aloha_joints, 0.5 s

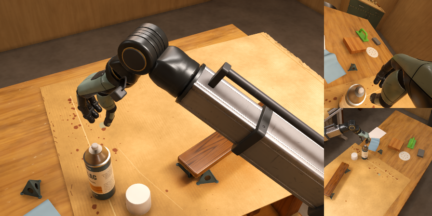R joints 52 117 161 110 0 -80 0, 496 -548 275, 0 0 -100, 61 -79 0, 21, tips 15 29 124, 21 65 126, 4 65 125, -12 66 122. Torso joints 530. Camera 619 -5 807, -33 -65 -68, -89 46 0
[0.908, 2.046, 0.161, 0.110, 0.000, -1.402, 0.001, 0.22, 0.015, 0.029, 0.124, 0.021, 0.065, 0.126, 0.004, 0.065, 0.125, -0.012, 0.066, 0.122, 0.530]

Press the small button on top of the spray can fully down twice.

[0.898, 1.979, 0.149, 0.099, -0.006, -1.336, 0.010, 0.22, 0.015, 0.029, 0.124, 0.021, 0.065, 0.126, 0.004, 0.065, 0.125, -0.012, 0.067, 0.122, 0.530]
